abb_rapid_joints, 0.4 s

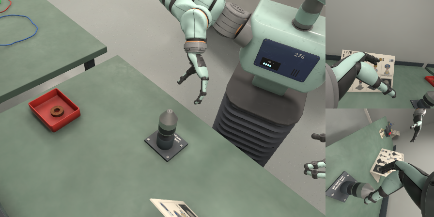R joints 112 103 -85 139 104 -57 14, 420 -232 230, 38 -22 -90, 50 87 0, 80, tips 13 -7 104, 20 86 105, 5 86 106. L joints 70 52 -18 102 101 -77 90, 562 96 349, 0 -84 -55, -100 5 -8, 81, tips 13 10 103, 18 -89 104, 3 -89 105. Torso joints 223. Base. Camera 993 -79 806, -61 -25 -75, -46 88 8
T_ROB_R: MoveAbsJ [111.5,103.1,-84.8,139.1,103.8,-57.4,14.4], vmax, fine, tool0;
T_ROB_R: g_MoveTo 80.0;
T_ROB_R: Set_thumb [12.7,-6.7,104.2];
T_ROB_R: Set_index [20.1,85.9,105.3];
T_ROB_R: Set_middle [5.5,86.0,105.7];
T_ROB_L: MoveAbsJ [69.7,52.3,-17.8,101.7,100.6,-76.7,90.3], vmax, fine, tool0;
T_ROB_L: g_MoveTo 80.6;
T_ROB_L: Set_thumb [12.7,10.3,103.3];
T_ROB_L: Set_index [17.8,-89.0,104.3];
T_ROB_L: Set_middle [3.4,-89.5,105.3];
Set_torso [223.1];
Set_base [0.0,0.0,0.0];

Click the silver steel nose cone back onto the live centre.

T_ROB_R: MoveAbsJ [112.8,103.7,-83.8,139.8,106.3,-59.1,15.0], vmax, fine, tool0;
T_ROB_R: g_MoveTo 80.6;
T_ROB_R: Set_thumb [12.8,-7.6,104.3];
T_ROB_R: Set_index [20.1,85.8,105.4];
T_ROB_R: Set_middle [5.5,85.8,105.8];
Set_base [0.0,0.1,0.0];
